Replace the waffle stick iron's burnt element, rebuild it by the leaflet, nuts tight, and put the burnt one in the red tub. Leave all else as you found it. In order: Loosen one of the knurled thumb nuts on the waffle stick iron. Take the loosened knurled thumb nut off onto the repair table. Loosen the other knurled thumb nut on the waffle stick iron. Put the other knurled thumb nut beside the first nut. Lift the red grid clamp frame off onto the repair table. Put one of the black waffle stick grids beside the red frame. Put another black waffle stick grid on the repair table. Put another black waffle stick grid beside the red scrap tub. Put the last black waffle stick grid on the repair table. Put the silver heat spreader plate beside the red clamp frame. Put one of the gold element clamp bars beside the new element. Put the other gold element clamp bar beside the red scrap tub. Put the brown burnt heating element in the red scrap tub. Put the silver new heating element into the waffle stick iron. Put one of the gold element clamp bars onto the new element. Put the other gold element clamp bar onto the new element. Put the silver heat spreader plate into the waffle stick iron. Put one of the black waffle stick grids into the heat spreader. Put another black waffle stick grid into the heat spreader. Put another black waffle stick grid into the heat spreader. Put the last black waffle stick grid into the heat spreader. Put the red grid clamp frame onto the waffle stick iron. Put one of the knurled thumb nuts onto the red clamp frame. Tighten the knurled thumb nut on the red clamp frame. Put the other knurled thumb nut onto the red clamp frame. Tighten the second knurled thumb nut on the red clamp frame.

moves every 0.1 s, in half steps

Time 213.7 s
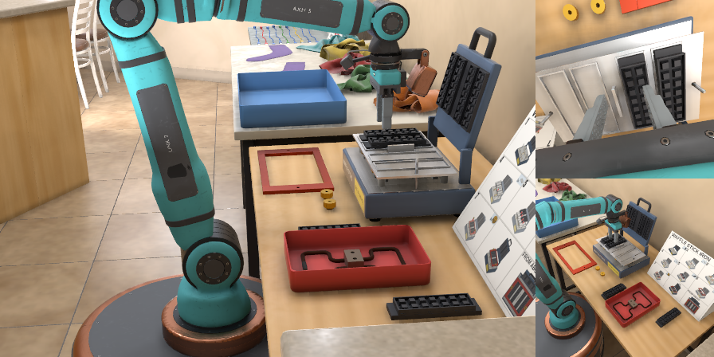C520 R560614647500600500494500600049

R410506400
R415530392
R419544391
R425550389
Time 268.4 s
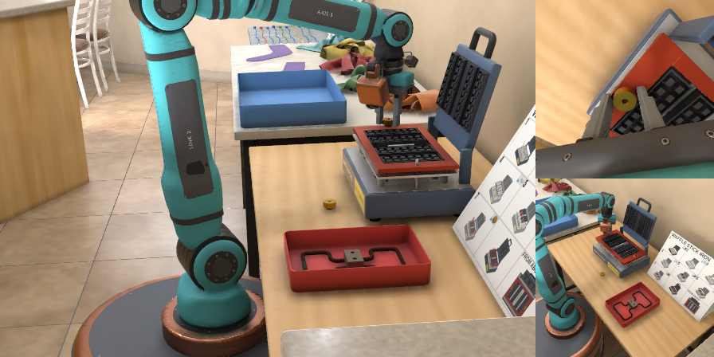C520 R569624679500600500582500442034

R499498498500476500500
R499498498500434500500
R499496498500394500500
R498496501500370500500
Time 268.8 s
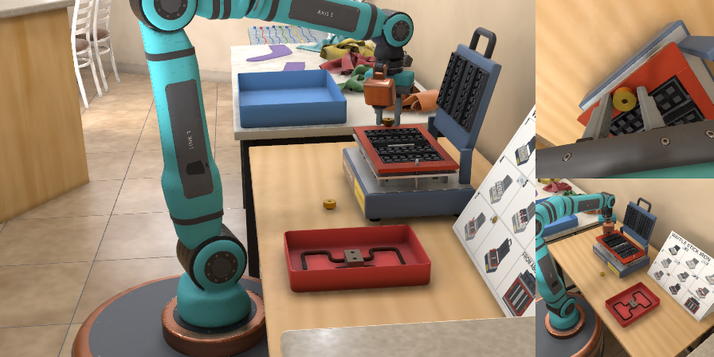C520 R569624679500600500595500468034

R498496501500364500500
R498498500500362498500
R498498500500362498500
R498498499501360498500
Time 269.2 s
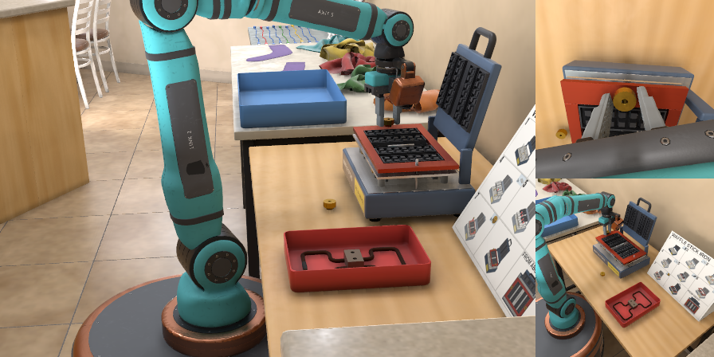C520 R569624679500600500590500544034

R496498498500360500500
R498498499500362500500
R497498500500362500500
R497498499500362500500
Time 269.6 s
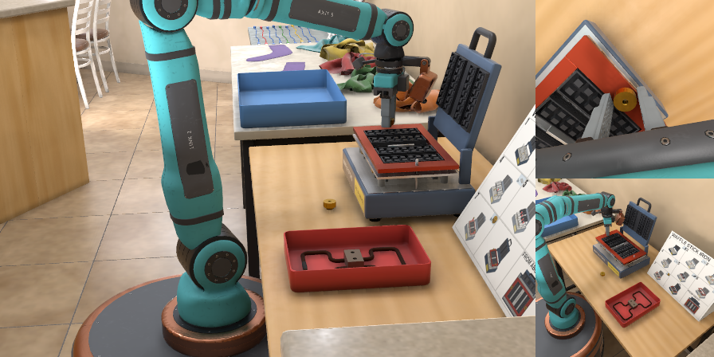C520 R569624679500600500531500595034

R497498499500360500500
R498496498500360500500
R498496500500362500500
R498496499500362500500
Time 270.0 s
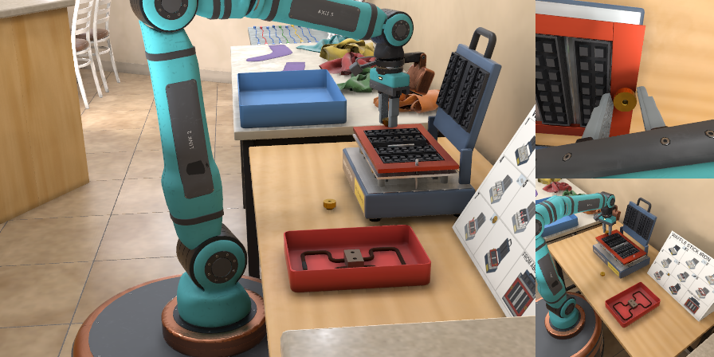C520 R569624679500600499453500588034

R498498499500362500500
R498498499500362500500
R499498498501362502500
R497498499501360502500
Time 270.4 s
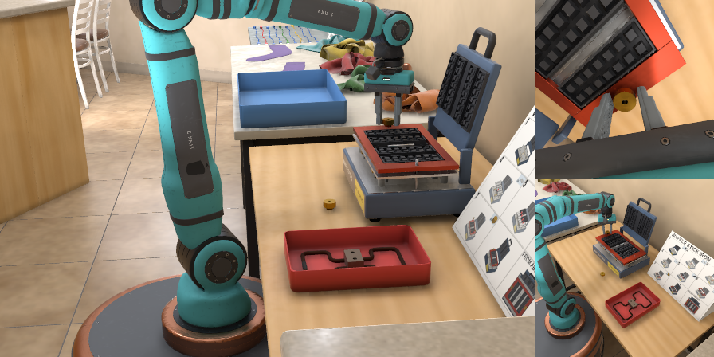C520 R569624679500600499404500529034

R498498499500360500500
R498498500500360500500
R498498500500362500500
R498498499500362500500
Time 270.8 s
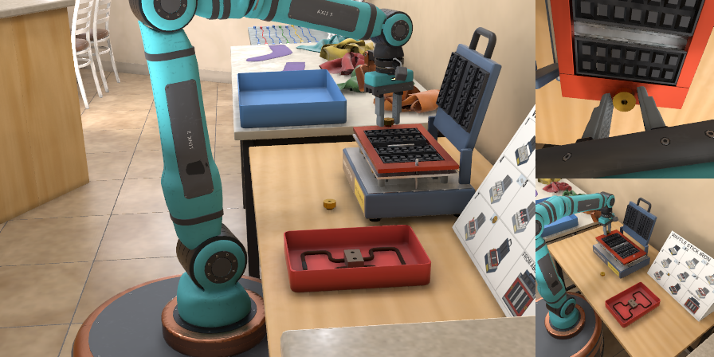C520 R569624679500600500413500451034

R498498499500362500500
R498496499500362500500
R497498500498386501500
R497498499500428500500
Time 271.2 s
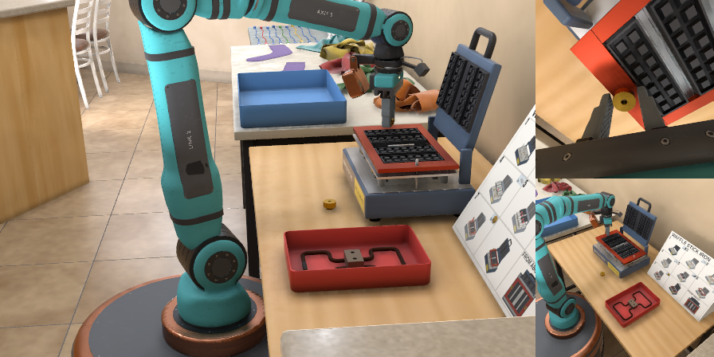C520 R569624679500600500471500404034

R498498499500468500500
R498498498500490500500
hold
R498498500
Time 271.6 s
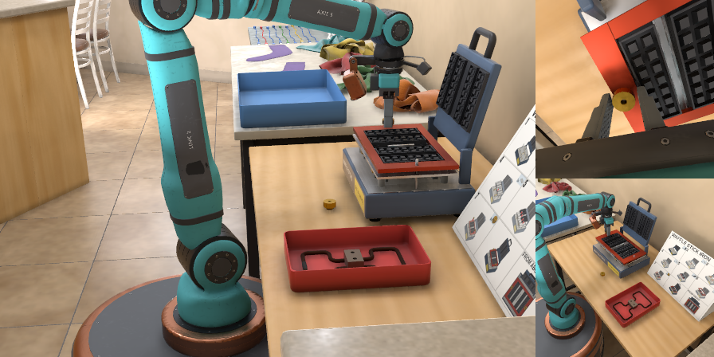C520 R569624679500600500486500401034

R498496500500500500466
hold
hold
hold
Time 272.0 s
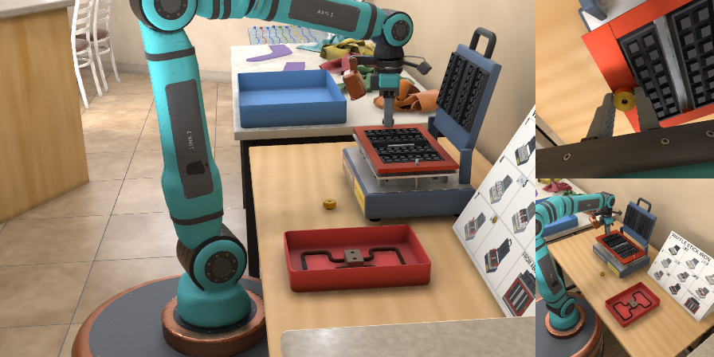C520 R569624679500600500486500401027

R498498498500508500500
R498498498500544500500
R498498498500588500500
R498498498500622500500
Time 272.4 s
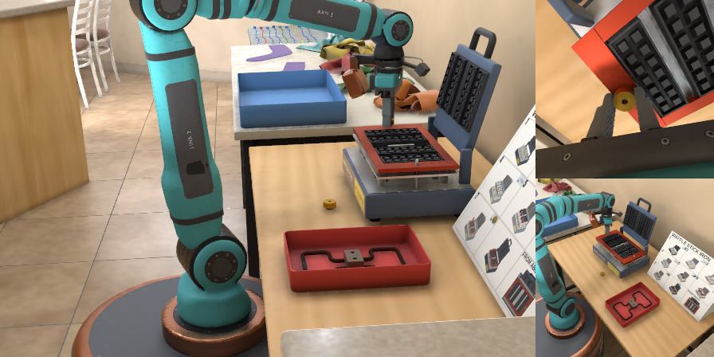C520 R569624679500600500458500409027

R497498499500636500500
R497498499500638500500
R497498497500640500500
R497498498500640500500
